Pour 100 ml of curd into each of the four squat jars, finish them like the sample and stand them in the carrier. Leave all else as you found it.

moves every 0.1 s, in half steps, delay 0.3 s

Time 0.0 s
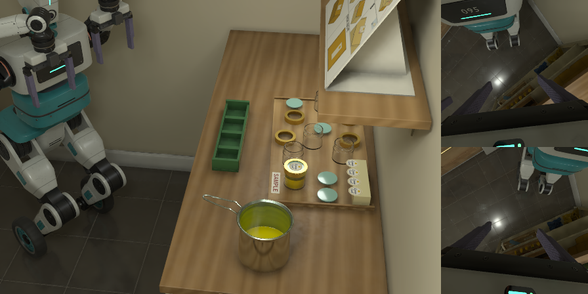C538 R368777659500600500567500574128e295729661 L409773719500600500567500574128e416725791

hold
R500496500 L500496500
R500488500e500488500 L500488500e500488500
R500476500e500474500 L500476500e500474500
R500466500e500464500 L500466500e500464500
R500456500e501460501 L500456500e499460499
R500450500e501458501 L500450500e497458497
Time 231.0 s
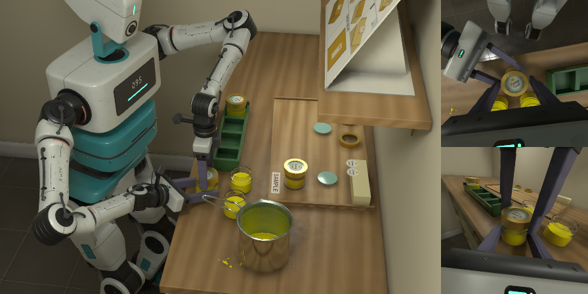C538 R491826605575534556560500420065e400773512 L489816603500600500488500599084e515720667

L500500500500408500500
L500498500500442500500
hold
hold
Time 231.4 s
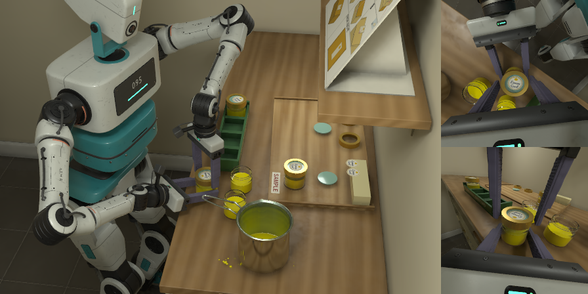C538 R491826605575534556560500420065e400773512 L489816603500600500430500572084e512715666

L500500500500500500477
hold
hold
hold
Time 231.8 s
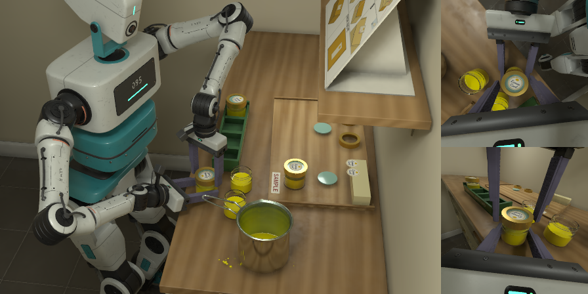C538 R491826605575534556560500420065e400773512 L489816603500600500424500565082e512715666

L500500500500508500500
L500502500500542500500
L500502500500580500500
L500502500500598500500e511516508
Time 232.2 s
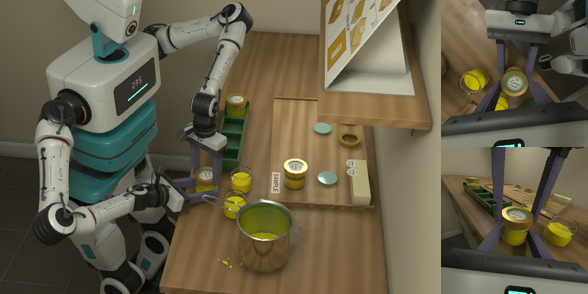C538 R492826605576534556560500420065e400773512 L489816603500600500425500567070e512715666

L500502500500600500500
L500502500500600500500
L500502500500600500500e510522504
L500502500500600500500
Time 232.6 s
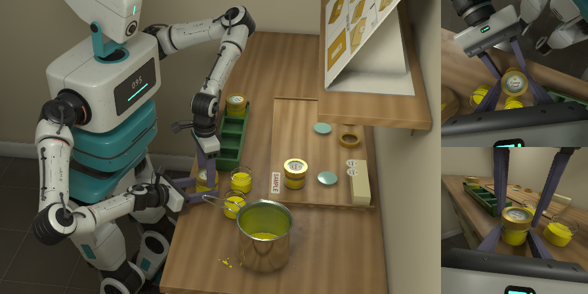C538 R491826605576534556560500420065e400773512 L489816603500600500493500600070e515719667

L500502500500600500500e507516504
L500502500500598500500
L500502500500598500500
L500502500500600500500e506514503
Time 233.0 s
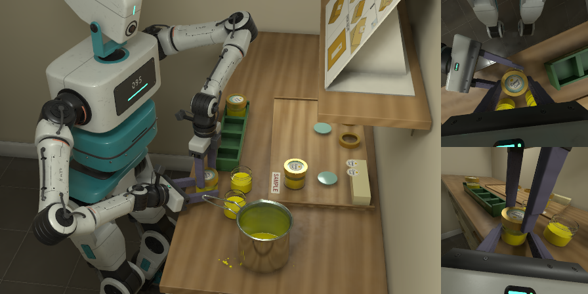C538 R491826605576534556559500420065e400773512 L489816603500600500556500583070e517723668

L500502500500600500500
L500502500500600500500
L500502500500600500500e503512500
L500502500500600500500
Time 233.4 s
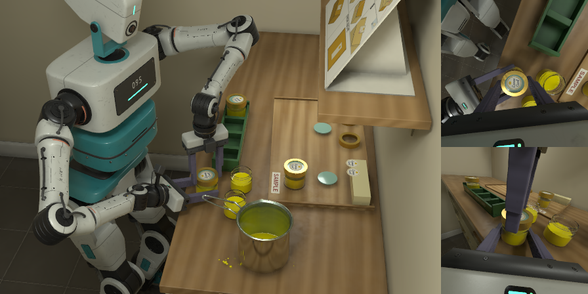C538 R491826605576534556560500420065e400773512 L489816603500600500598500521070e518727669

L500502500500600500500
L500502500500600500500e503510500
L500502500500592500500
L500502500500558500500
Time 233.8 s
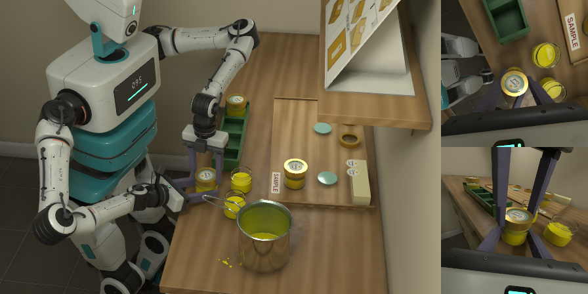C538 R491826605576534556560500420065e400773512 L489816603500600500585500448070e519730670

hold
hold
hold
L500500500500514500500
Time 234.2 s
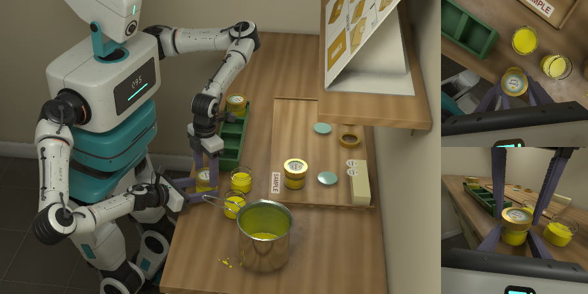C538 R491826605576534556560500420065e400773512 L489816603500600500554500416070e519731670

L500502500500528500500
L500502500500534500500
L500502500500534500500
L500502500500534500500
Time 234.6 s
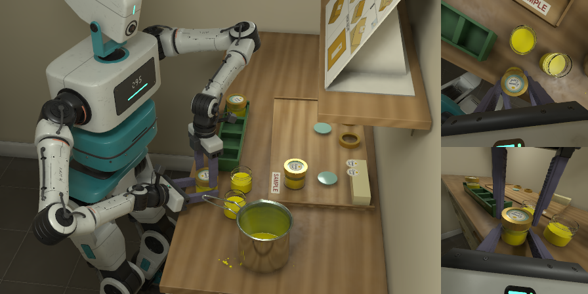C538 R491826605576534556560500420065e400773512 L489816603500600500543500410070e519732670

L500500500500534500500
L500500500500534500500e499496499
L500500500500534500500
L500502500500534500500
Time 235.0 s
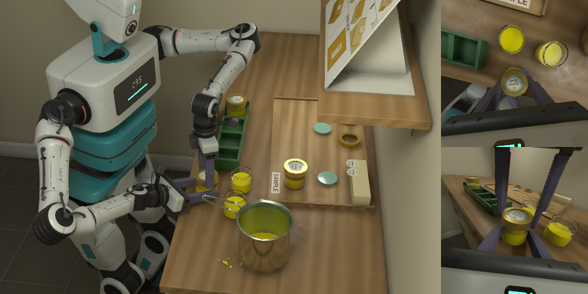C538 R491826605576534556560500420065e400773512 L489816603500600500521500402070e520733670

L500502500500534500500
L500502500500536500500
R500500500500498500500 L500500500500494500500
hold
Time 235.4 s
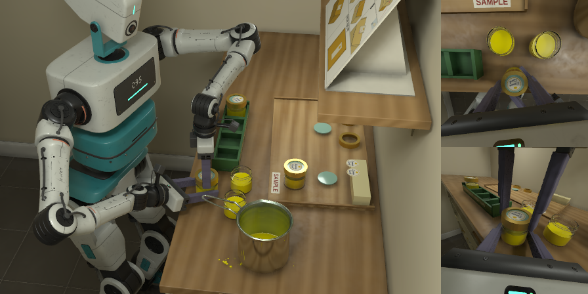C538 R492826605577534554557500418065e400773512 L489816603500600500498500400070e520733670

hold
hold
hold
hold
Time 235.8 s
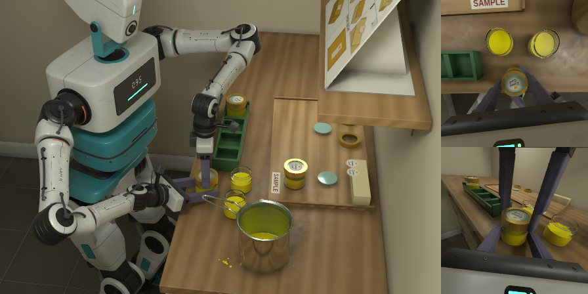C538 R492826605576534556559500419065e400773512 L489816603500600500500500400070e520734670

hold
hold
hold
R501500499500502500523
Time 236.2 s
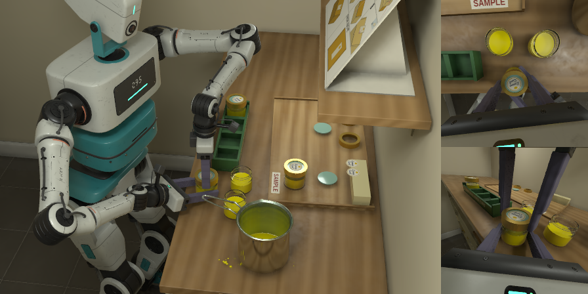C538 R492826605576534555559500419065e400773512 L489816603500600500500500400070e520734670

hold
hold
hold
hold
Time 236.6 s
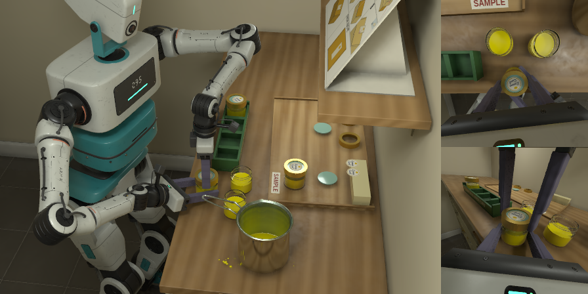C538 R492826605576534556559500420065e400773512 L489816603500600500500500400070e520734670

R499500501
L500492500
L500476500
L501456501
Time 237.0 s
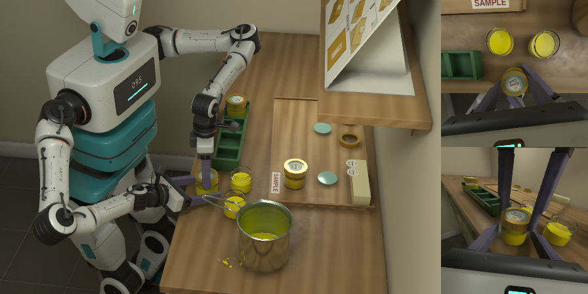C538 R492826605576534555558500419088e400773512 L489816603500600500501500400070e520734670

L501440504500498500500e496466513
L505442524500492500500e499466530
L515456559500480500500e507474565
R494498497 L521472587500472500500e509482592
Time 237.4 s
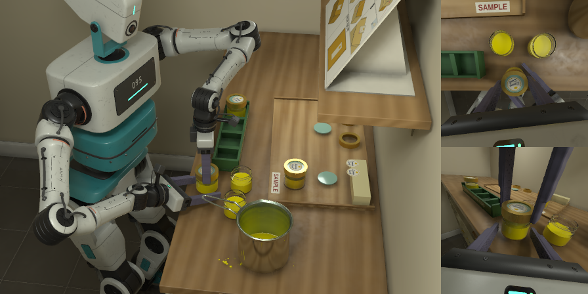C538 R492826605576534555558500419088e400773512 L489806604500600500502500400070e519729672

R484494490 L524482596500470500500e505490602
R471488481 L526490597503468500500e500498603
R461482471 L524496599503468500500e493504605
R463480464500504500504 L524500599501468501500e485510608
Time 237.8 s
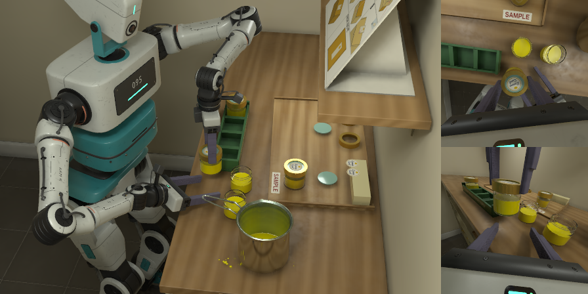C538 R489825603576534555558500419088e398772511 L494801623500600499523499403070e521725690

R475482459500508500500 L524500599501468501500e477514611
R501486453500514500500 L526500597503468500500e468516608
R532494444500524500500 L526500597501470499500
R553498440500530500500 L526498597501470499500
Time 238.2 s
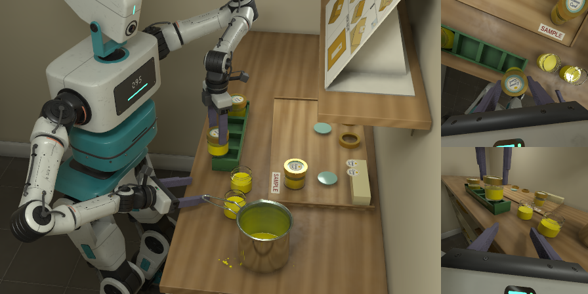C538 R483821596578534552556499417092e384767510 L499801642499600499544500410070e517727715

R558498440500530500500 L527500599503468500500
R551498447500528500500 L526500597503468500500
R537498461500522500500 L526500594500468500500
R521500476500514500500 L523498583500474500500
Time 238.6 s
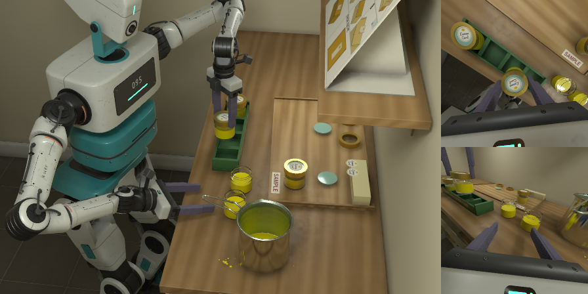C538 R492820583587534536538500408092e386766509 L505801663500600500564500423070e506735739

R508500489 L518498562503482500500
L512498537503488500500
L505500515
hold
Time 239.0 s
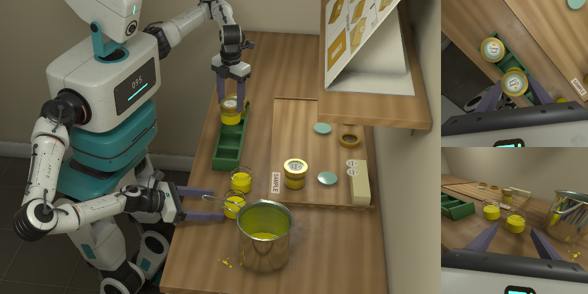C538 R498820577590534526528500404092e390767509 L509801681500600499578500437070e492744754

hold
hold
hold
hold
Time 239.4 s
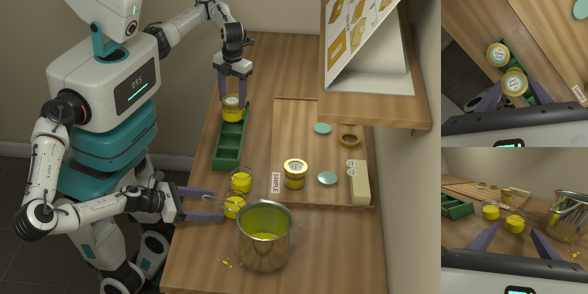C538 R498820577590534526528500404092e390767509 L510801683500600500579500439070e490745755

hold
hold
hold
hold
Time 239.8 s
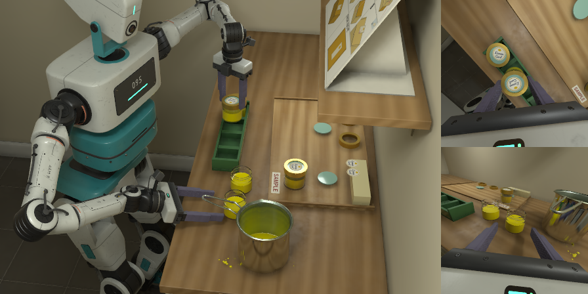C538 R498820577590534526528500404092e390767509 L510801683500600500579500439070e490745755

L504508499
L507520498
L506526497
L501528499
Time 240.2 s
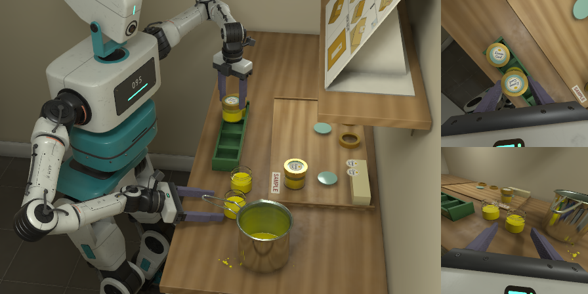C538 R498820577590534526528500404092e390767509 L510803683500600500579500439070e490745755

L500528500
L499528501
L500528500
L500526500
